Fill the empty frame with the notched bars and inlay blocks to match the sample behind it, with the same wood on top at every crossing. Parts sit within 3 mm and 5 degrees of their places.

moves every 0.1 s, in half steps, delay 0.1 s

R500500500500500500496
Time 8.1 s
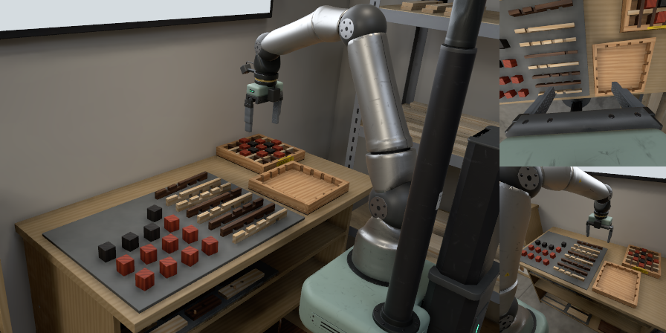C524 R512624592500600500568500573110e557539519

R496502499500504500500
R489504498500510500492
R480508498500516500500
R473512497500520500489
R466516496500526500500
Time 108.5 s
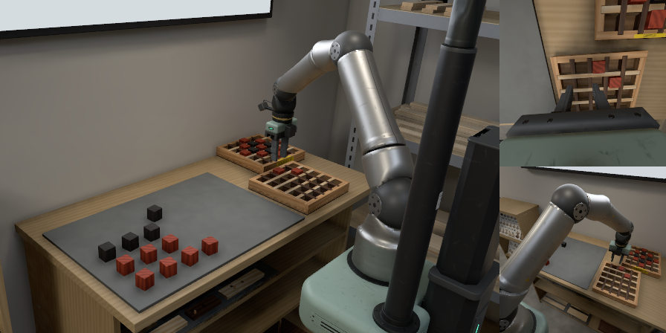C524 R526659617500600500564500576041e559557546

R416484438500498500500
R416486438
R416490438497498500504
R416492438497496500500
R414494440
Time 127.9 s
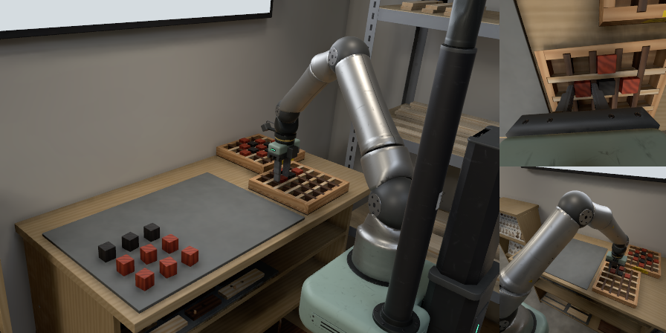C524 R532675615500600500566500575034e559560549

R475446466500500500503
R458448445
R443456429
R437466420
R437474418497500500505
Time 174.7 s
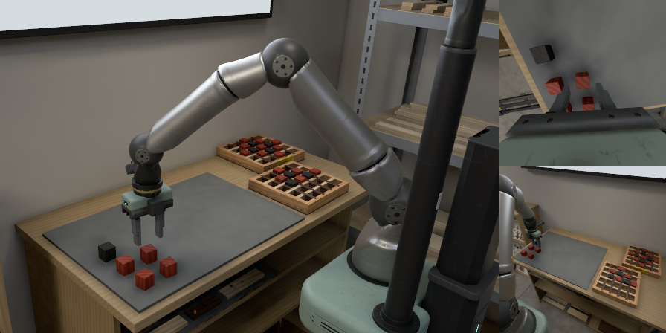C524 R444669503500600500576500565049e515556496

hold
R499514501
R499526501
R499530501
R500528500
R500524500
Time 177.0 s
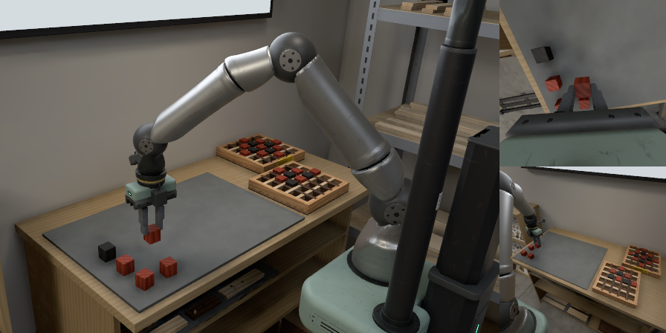C524 R446662507499600500575500566030e520552497

R569470575499496499500
R571478576
R572484578501498499500
R572486578501498499500
R572488578500496500500
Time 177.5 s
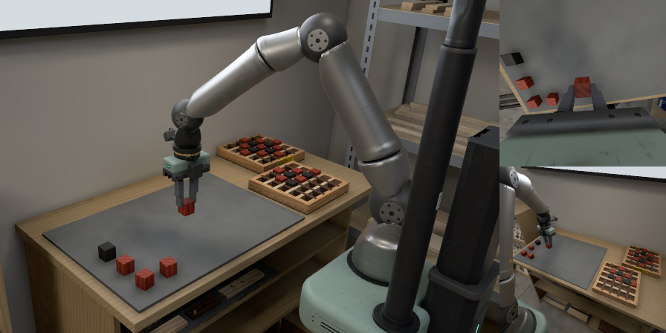C524 R468654529500600500573500568030e538542504

R574492579500496500500
R574494579
R572494578501498499500
R574496579500496500500
R572498581
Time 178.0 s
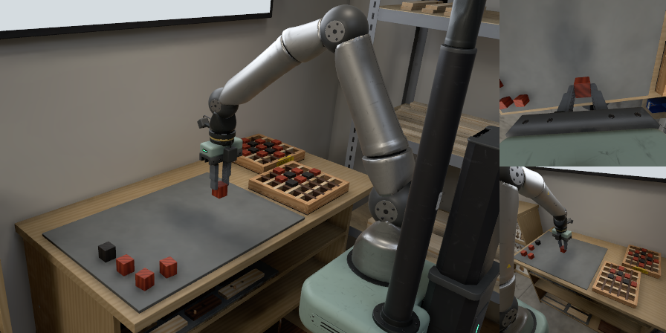C524 R488652551500600500571500570030e548539510

R572500578501498499500
R572502578501498499500
R572504578500496500500
R574506579
R572508578501498499500
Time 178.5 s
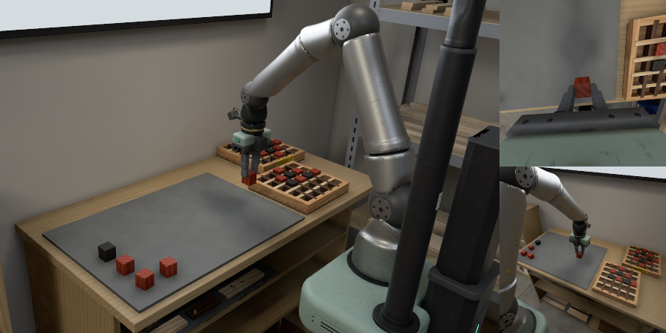C524 R506652571500600500569500572030e553539516

R572510578501498499500
R571514576500496500500
R565518571
R558522564500498500500
R546528551
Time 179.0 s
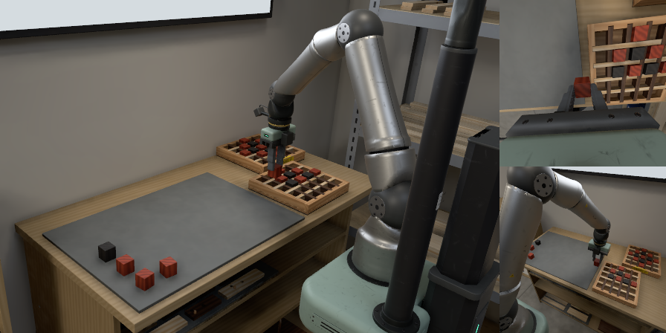C524 R527656593500600500567500574030e559544529

R534534537501498499500
R518538519
R506536505
R500526500
R499516499
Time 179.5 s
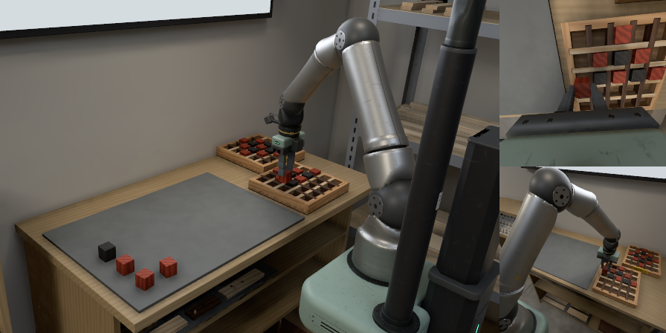C524 R533665600501600500566500575030e559548535

R500506500
R500502500
hold
hold
R500506500
R500514500
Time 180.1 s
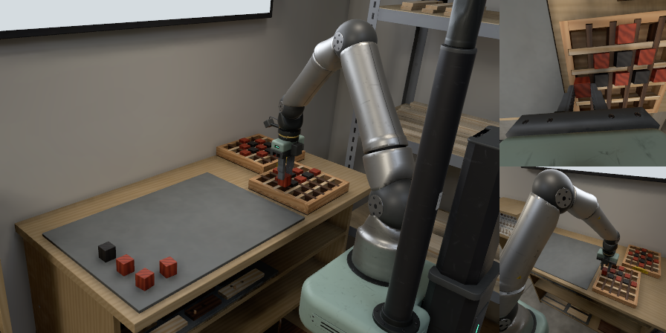C524 R533667600501600500566500575030e558549537

R500518500
R500514500
R500512500
R500514500
R500518500
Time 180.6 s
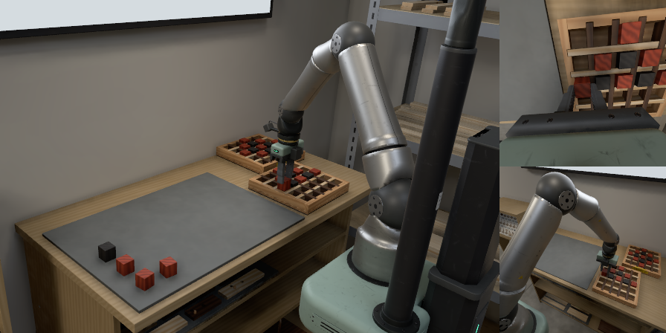C524 R533671600501600500566500575030e557551539

R500518500
R500518500
R500516500
R500510500
R500506500
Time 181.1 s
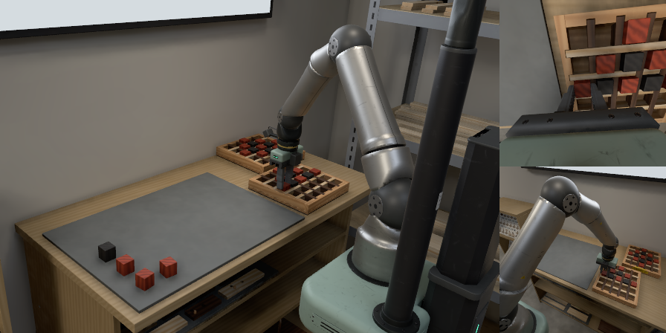C524 R533676600501600500566500575030e557553541

hold
hold
R500502500500500500510
R500502500500500500504
R500498500
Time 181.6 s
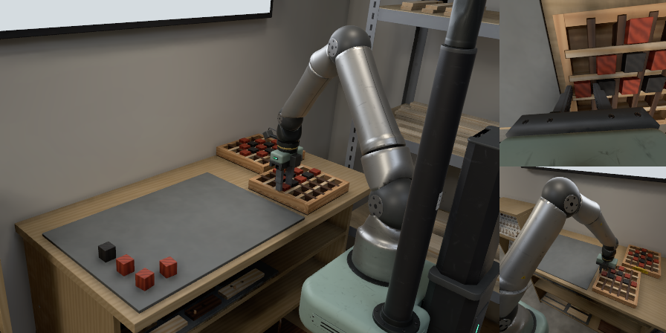C524 R533676600500600500566500575038e557553541

R500484500
R498466496
R489452482500502500500
R478446468500502500503
R463448446500502500500
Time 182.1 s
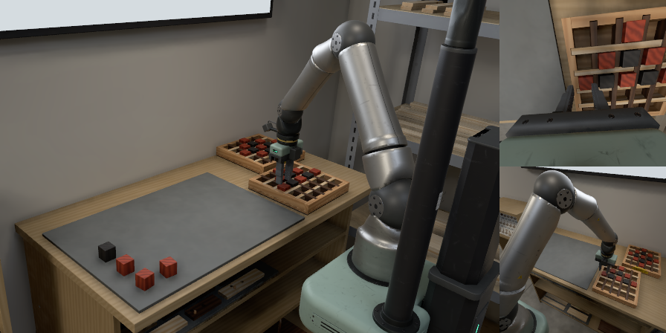C524 R531667596500600500567500574037e557548534

R451456430500502500500
R444466419500504500500
R443474417499504501504
R442478416
R440482415500502500500
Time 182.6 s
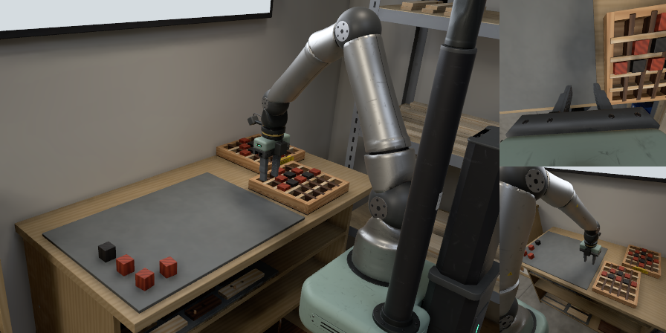C524 R516658575500600500569500572041e555540519

R439486413
R441488413499504499504
R441490413
R440492415499502501500
R440496415499502501500
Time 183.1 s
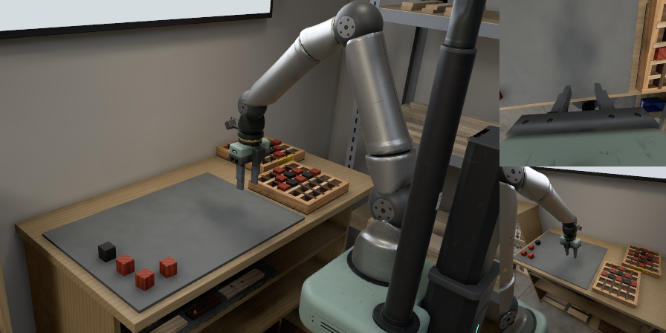C524 R499654551500600500571500570045e552536507

R440498415500504500503
R441498413
R441498413500502500500
R439500413499502501500
R439504413499502501500
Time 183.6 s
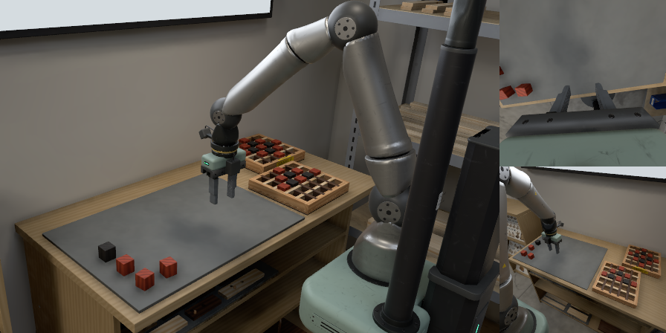C524 R483654527500600500573500568048e546537500

R440506415500502500500
R441508413500504500500
R440510415
R442514416
R446518423500502500500
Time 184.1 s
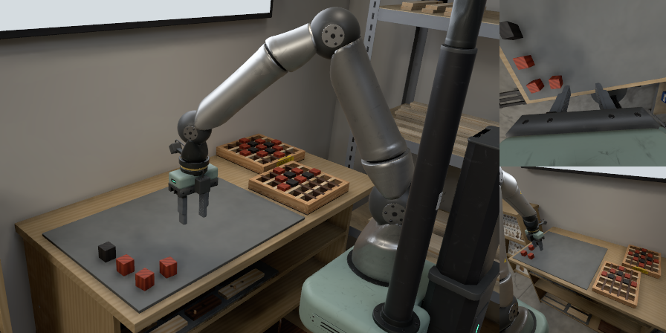C524 R466657503500600500575500567048e536540494

R453522432
R464528448499502501500
R473534461
R486538479
R495536493
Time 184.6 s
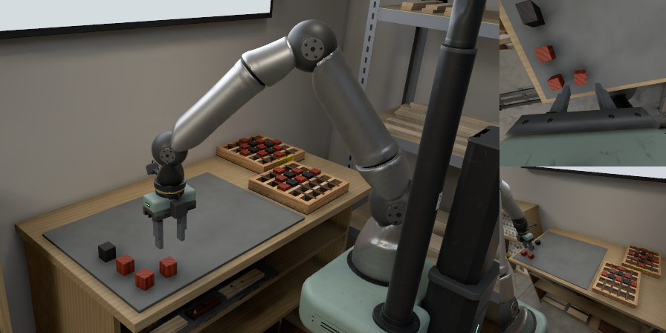C524 R457665490500600500576500565048e525546490

R500526500
R500514500
R501508501
hold
hold
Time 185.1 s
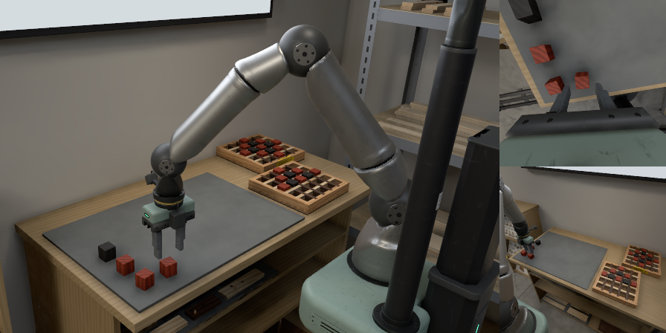C524 R458669491500600500576500566048e523548490

hold
R499512501
R499526501
R497532500
R500528500
R499522501
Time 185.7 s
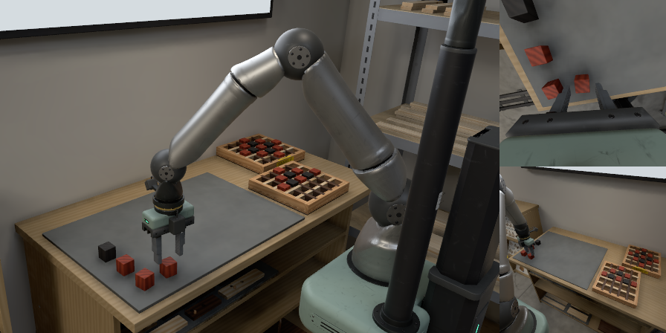C524 R457674491500600500576500566048e520551491

R500514500
R500506500
hold
R500500500500500500460
R500500500500500500460
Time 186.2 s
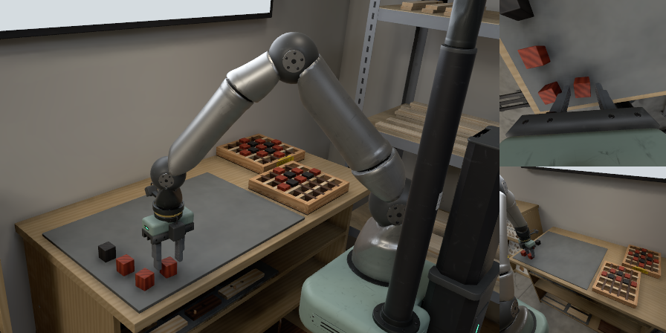C524 R457677491500600500576500566048e519552491

R500500500500500500464
hold
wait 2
R500482500
R501462501
R507442507
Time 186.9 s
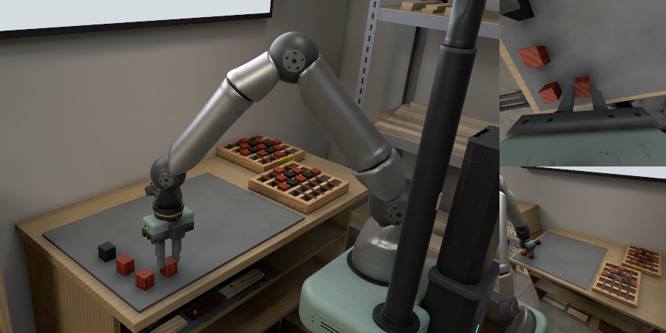C524 R457675491500600500576500566030e520551491

R513430518
R536436541
R555452564499498499500
R565466580
R570472584501496499500
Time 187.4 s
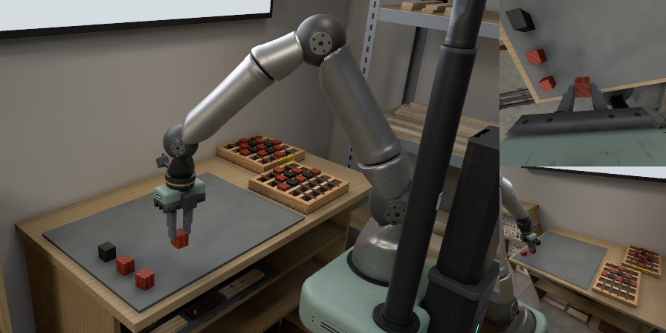C524 R466659502500600499575501566030e536540494

R571478585
R571484585500498500500
R571488585500498500500
R571488585
R571490585501498499500
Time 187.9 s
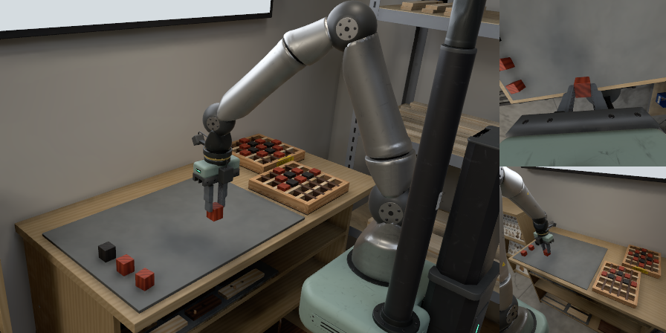C524 R486654525499600500573501568030e550535499

R571492585
R570494586500498500500
R571496585500496500500
R573496586
R571496585501498499500
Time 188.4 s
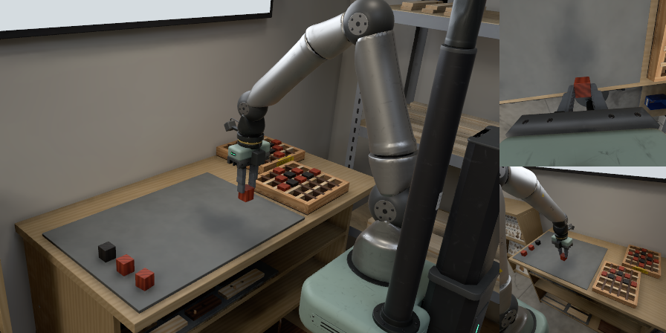C524 R504652546499600500572501570030e557534503

R570498586
R570500586500498500500
R573502586500496500500
R571502585
R571502585501498499500
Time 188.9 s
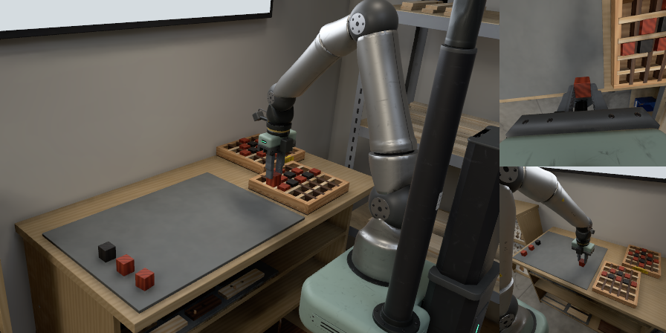C524 R524652570500600500570501572030e561535511

R571504585
R571506588500498500500
R570508586500496500500
R571512585e523526557
R570514584
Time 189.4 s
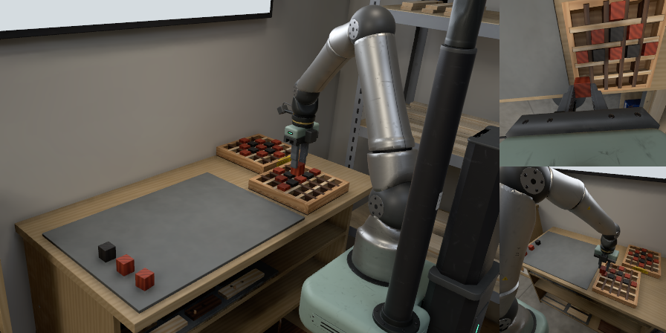C524 R545653596500600499568501574030e565542528

R567516578503498500500
R559520571
R550526560500498500500
R539532547
R521536525
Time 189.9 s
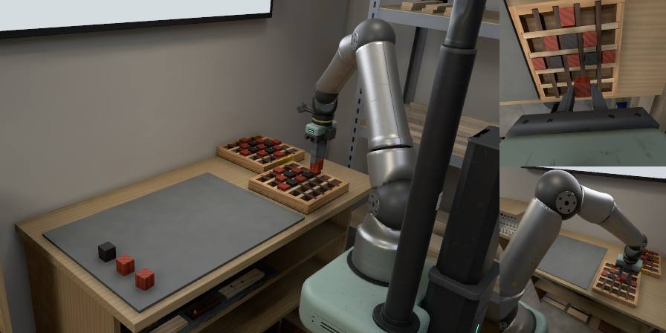C524 R561659615500600499567501575030e570551542

R507536507
R500528500
R500518500
hold
hold
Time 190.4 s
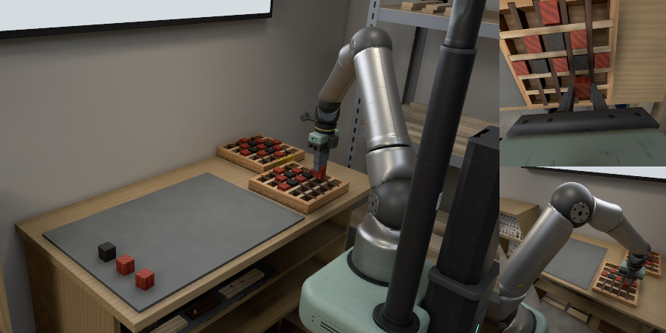C524 R563667617500600500567500575030e570554545

hold
R500508500
R500516500
R500516500
R499512499
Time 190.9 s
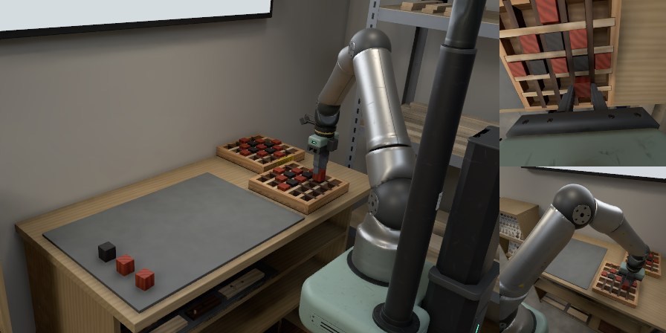C524 R563669617500600500567500575030e570555547

R499514499
R500514500
R500516500
R500518500
R500518500
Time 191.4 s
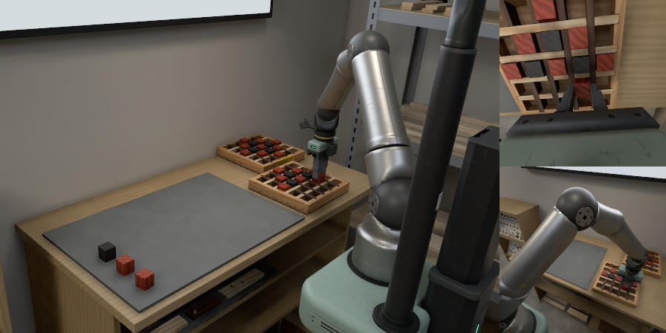C524 R563673617500600500567500575030e570556548

R500516500
R500512500
R500506500
R500502500
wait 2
R500500500500500500510
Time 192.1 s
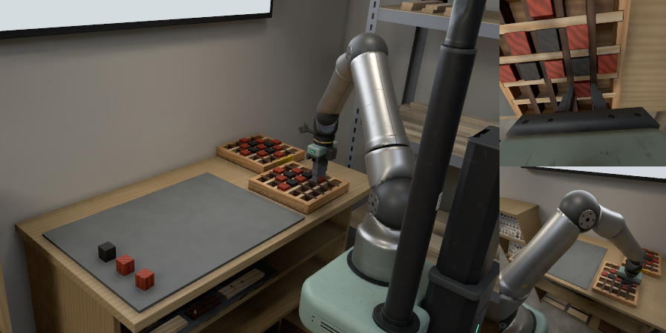C524 R563676617500600500567500575030e570558550

R500500500500500500504
R500492500
R500474500
R490458493
R472450480
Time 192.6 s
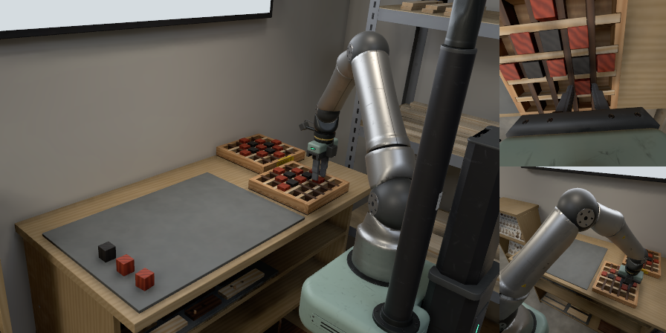C524 R563672617500600500567500575034e570557548

R453452462
R434460447500500500503
R423468439500500500504
R420472437
R418478435
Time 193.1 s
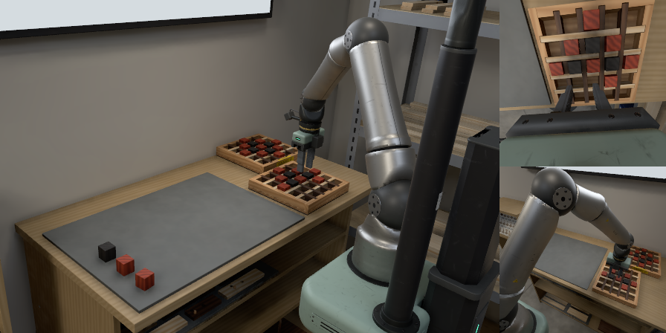C524 R547661604500600500567500575038e565547536

R417482434
R415484435500500500503
R417486434
R417490434
R417490434
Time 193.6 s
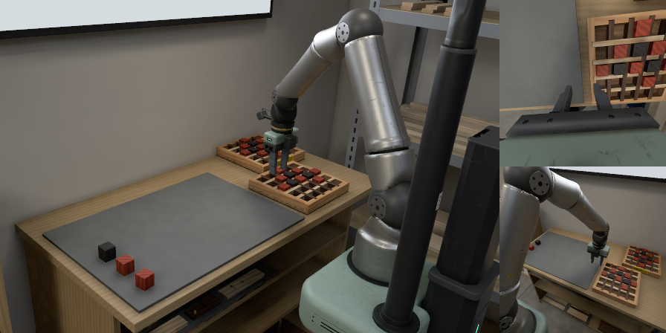C524 R521656584500600501567500575041e556541522

R417492434
R417494434
R415494435500500500504
R415494435
R417496434
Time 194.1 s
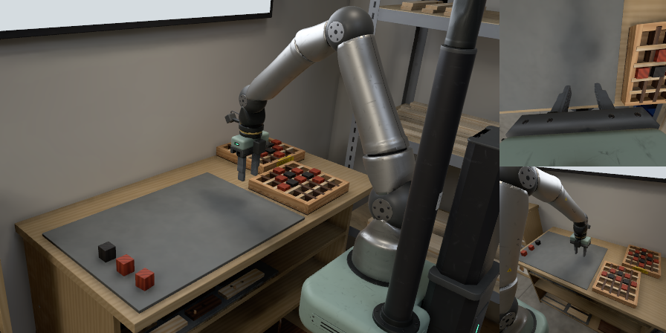C524 R498654566500600501567499574045e548540515

R417498434
R417498434499500501503
R417498434
R417500434
R415500433
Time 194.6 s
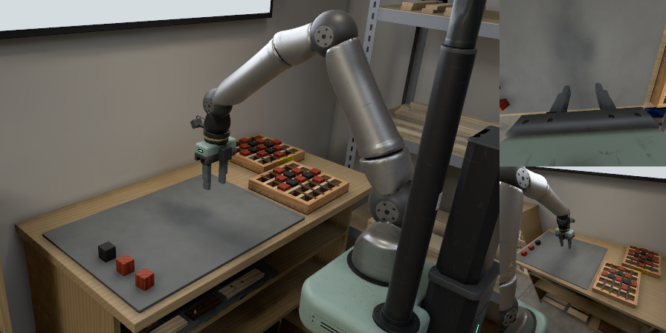C524 R475654548500600500567500574048e539543509

R415502433
R415502435
R417504434
R417506434500500500500
R417506434
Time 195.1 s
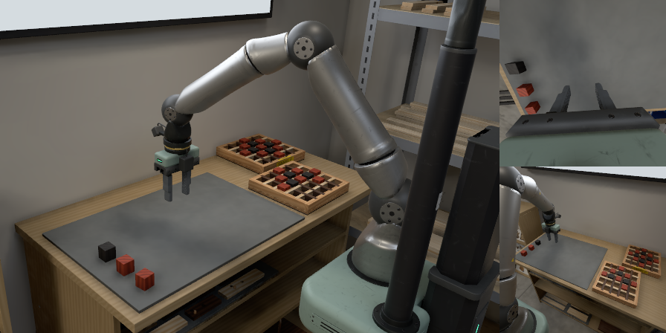C524 R452655530500600500567500574048e525549504

R415508435
R417510434
R417512434
R421514438
R427518443
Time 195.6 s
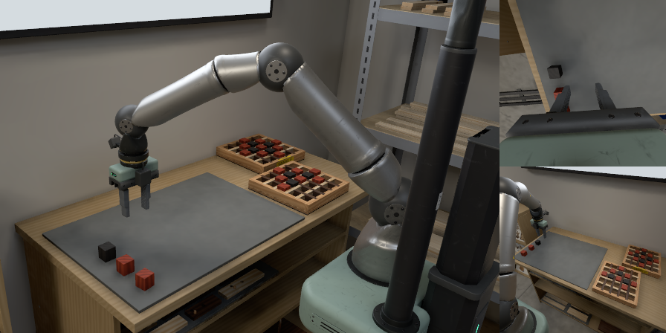C524 R429658512500600500567500574048e510561498

R439524451
R452530461
R469532477
R487536491
R499532499
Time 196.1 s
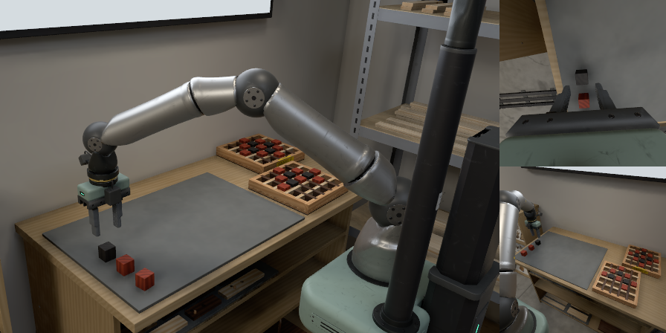C524 R418666503500600500567500574048e501572494

R500522500
R500510500
hold
hold
hold
R499514501
